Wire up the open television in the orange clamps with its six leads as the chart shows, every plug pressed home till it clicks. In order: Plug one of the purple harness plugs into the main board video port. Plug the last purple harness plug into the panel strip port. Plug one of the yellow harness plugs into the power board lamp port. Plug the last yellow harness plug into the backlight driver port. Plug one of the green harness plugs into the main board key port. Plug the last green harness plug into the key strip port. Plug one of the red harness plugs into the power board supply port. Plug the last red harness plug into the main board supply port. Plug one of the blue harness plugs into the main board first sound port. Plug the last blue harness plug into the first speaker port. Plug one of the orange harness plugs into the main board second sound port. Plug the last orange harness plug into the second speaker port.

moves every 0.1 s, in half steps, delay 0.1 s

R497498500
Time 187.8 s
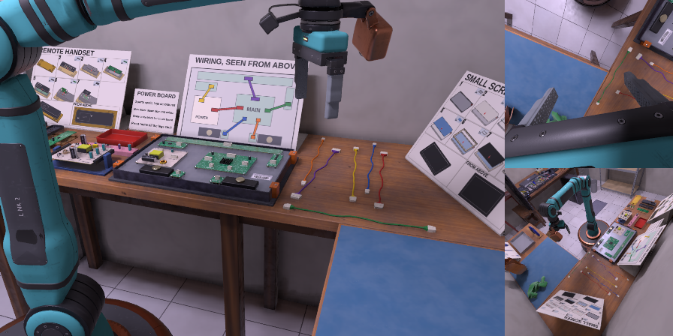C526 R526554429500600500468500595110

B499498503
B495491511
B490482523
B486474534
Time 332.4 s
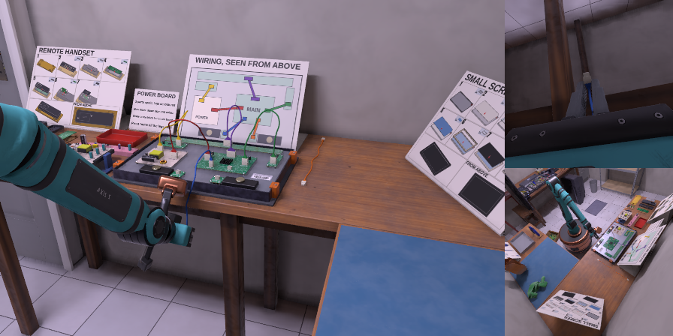C526 R454657479527566570406500535011

R496362487487494504500
R496388490490492504500
R497420494492492503500
R497458497496494501500
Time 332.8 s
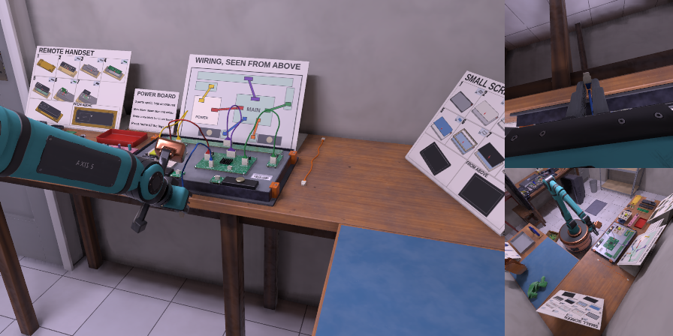C526 R454632477522573564405500532011

R499482499
hold
hold
hold
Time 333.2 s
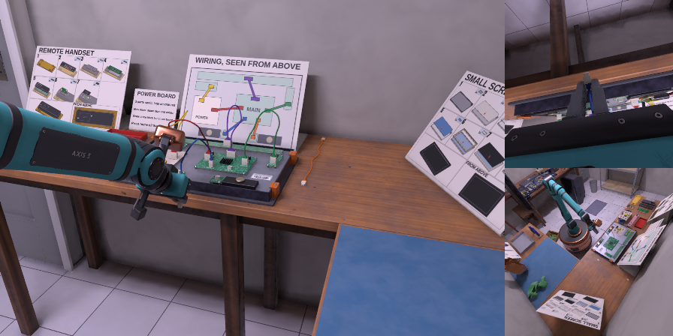C526 R453629477520574564405500530011

R497486503499500501500
R493470507496500501500
R489444517493500501500
R482426527492500503500
R473414549490500504500
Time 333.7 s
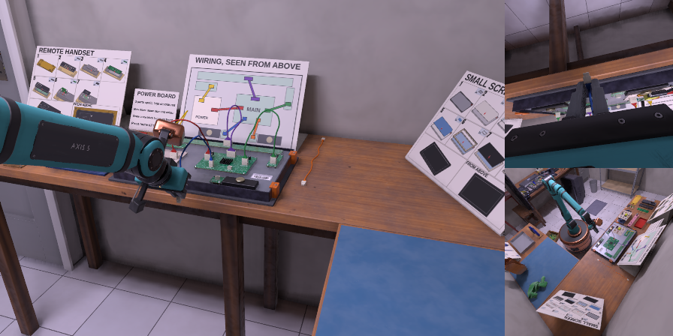C526 R453625479520576562405500530011

R466418568490500504500
R469442585492500503500
R474470590493500501500
R486500585496500501500
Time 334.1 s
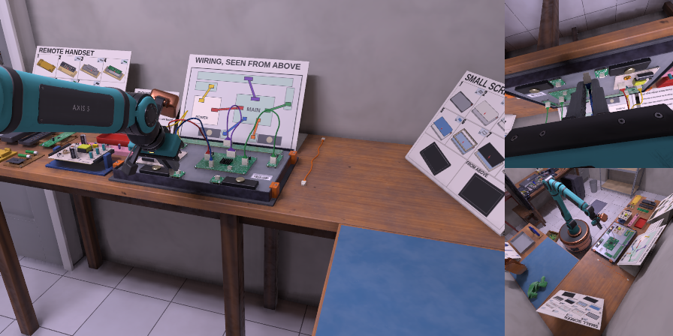C526 R447611490518580557405500531011

R497516571496500501500
R504522550
R506516531
R504510513
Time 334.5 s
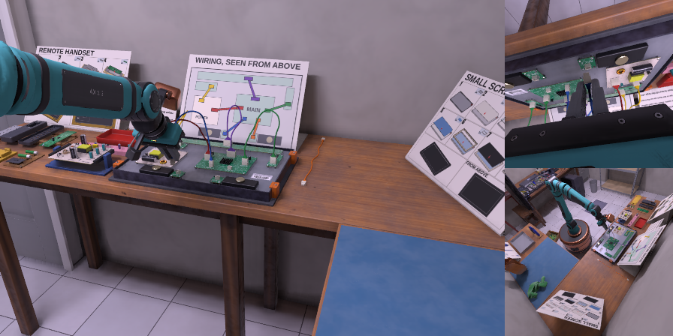C526 R446612504518582554405500531011

hold
R501498499
hold
hold
R503510511499500501506
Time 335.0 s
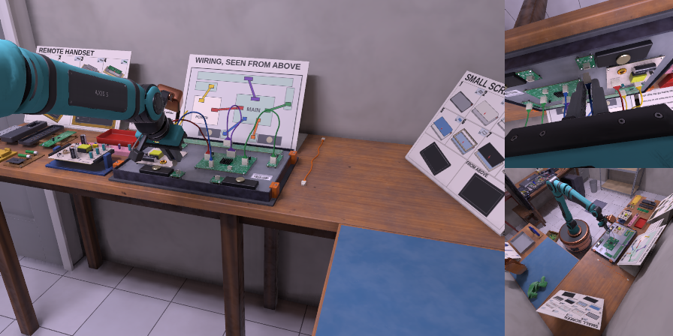C526 R447614506518582555405500531011

R506520520
R507526524
R504522516
R503514506
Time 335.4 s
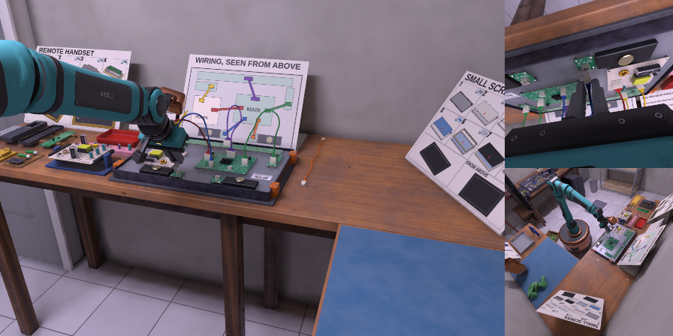C526 R448618509517583554405500531011

R500510500
R501506501
R501504501500500500506
R501504504
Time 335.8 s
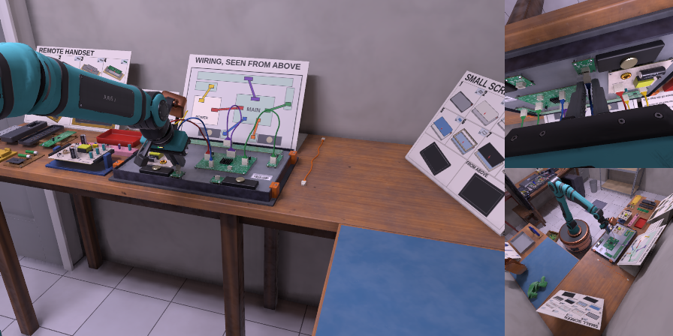C526 R448620510517582554405500531011

R501504504
R500504500
R497504492
R497504486
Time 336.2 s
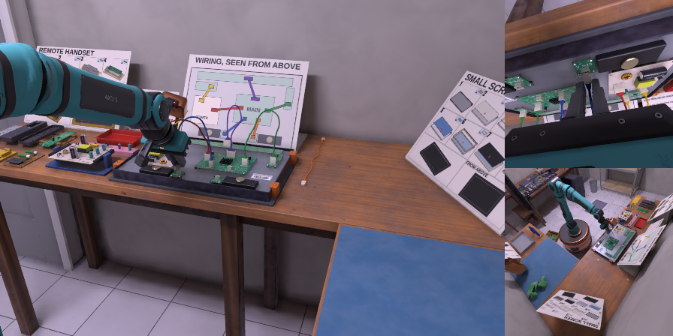C526 R448620510517582554405500531011

R496504482
R496506484
R496510490
R499508496
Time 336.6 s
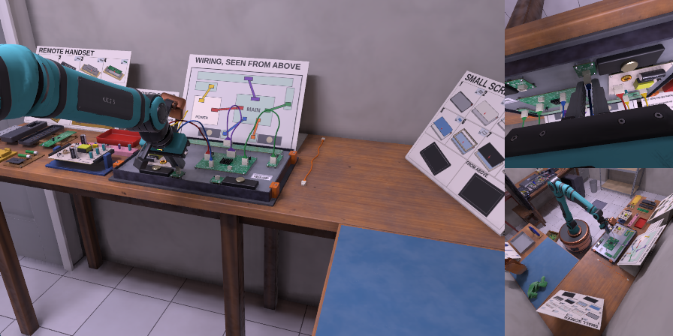C526 R448620508517582555405500531011

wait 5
R500502500
hold
hold
R500508500500500500490
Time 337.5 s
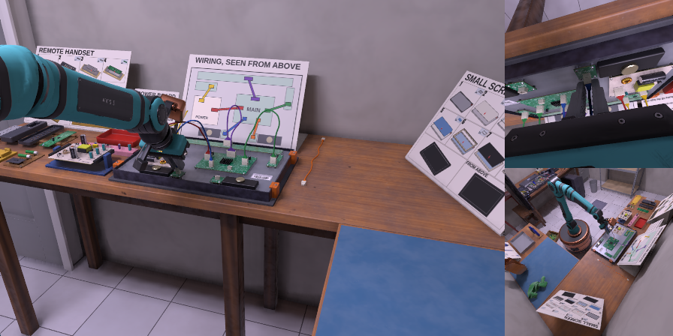C526 R447621508517582554405500531011

R501512499
hold
R500512500
hold
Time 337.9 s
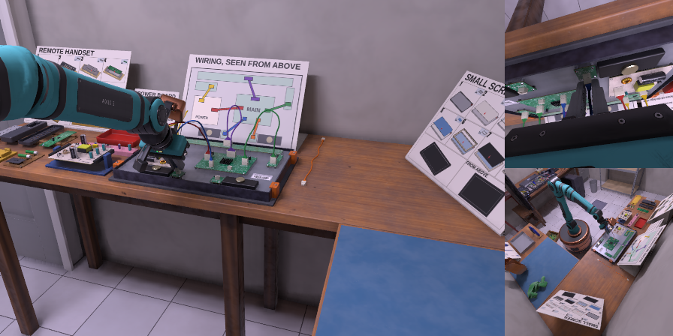C526 R447621508517582555405500531011

hold
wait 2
R500504500
R501496499
hold
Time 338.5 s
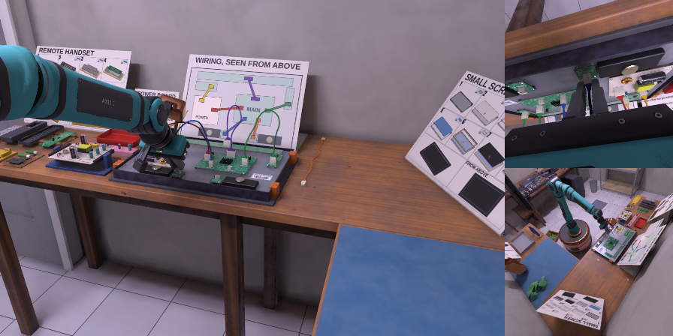C526 R447621508517582555405500531011

R500494497
hold
hold
hold
R499496499500500500514
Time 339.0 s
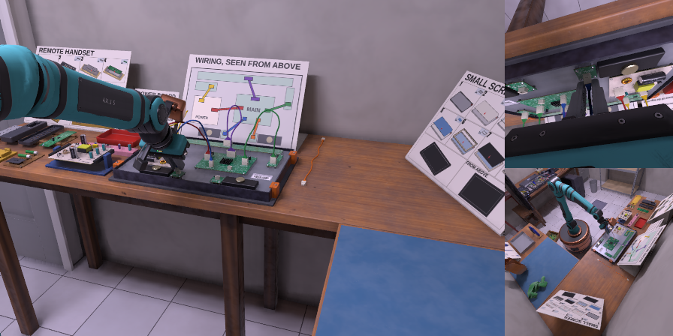C526 R448621508517582554405500531011

R499496499500500500509
hold
R501496499
R500494494
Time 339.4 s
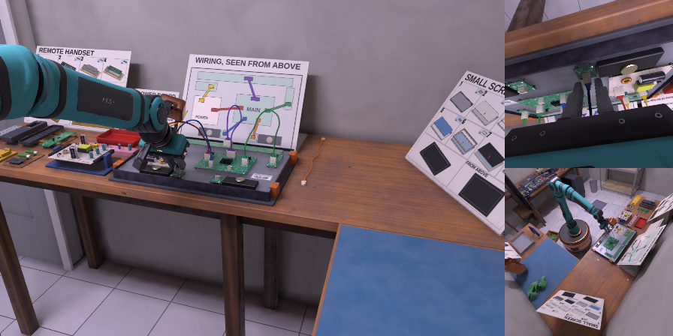C526 R447621508517582554405500531020

R499490490
R493480479
R489468463
R490452448499500501500
